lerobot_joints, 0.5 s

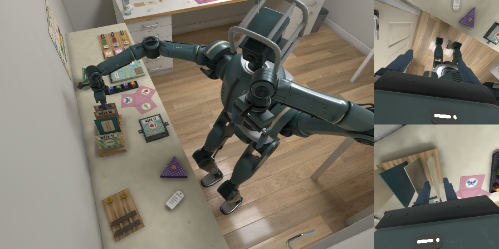R joints 95 47 -110 48 -77 80 18, 569 -467 149, 0 0 -100, -32 -95 0, 33. L joints -6 135 51 112 -33 100 -129, 279 215 481, 0 0 -100, 0 -100 0, 110. Torso joints 416. Base. Camera 704 493 1114, -35 -50 -79, -84 55 2
{"right_j1.pos": 94.9, "right_j2.pos": 47.5, "right_j3.pos": -109.6, "right_j4.pos": 48.5, "right_j5.pos": -76.6, "right_j6.pos": 80.3, "right_j7.pos": 18.2, "right_grip.pos": 30, "left_j1.pos": -6.4, "left_j2.pos": 135.1, "left_j3.pos": 50.7, "left_j4.pos": 111.6, "left_j5.pos": -32.6, "left_j6.pos": 100.4, "left_j7.pos": -128.6, "left_grip.pos": 100, "t1.pos": 415.9, "forward.pos": 0.0, "left.pos": 0.0, "turn_left.pos": 0.0}

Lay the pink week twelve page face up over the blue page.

{"right_j1.pos": 94.9, "right_j2.pos": 47.5, "right_j3.pos": -109.6, "right_j4.pos": 48.5, "right_j5.pos": -76.6, "right_j6.pos": 80.3, "right_j7.pos": 18.2, "right_grip.pos": 0, "left_j1.pos": -6.4, "left_j2.pos": 135.1, "left_j3.pos": 50.7, "left_j4.pos": 111.6, "left_j5.pos": -32.6, "left_j6.pos": 100.4, "left_j7.pos": -128.6, "left_grip.pos": 100, "t1.pos": 415.9, "forward.pos": 0.2, "left.pos": 0.2, "turn_left.pos": 0.0}
